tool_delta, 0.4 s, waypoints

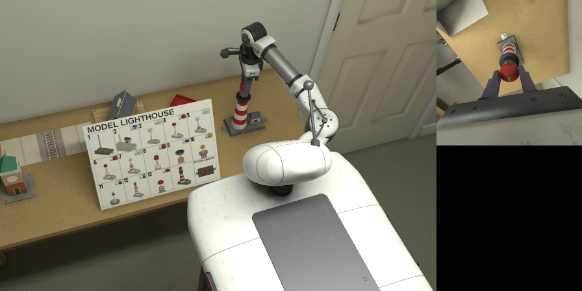R 193 1319 1277, 0 100 0, -15 0 99, 39. Base. Camera 1548, 6 79 61, 100 -7 0

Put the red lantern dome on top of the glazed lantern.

R500500504500501501514 B500500500
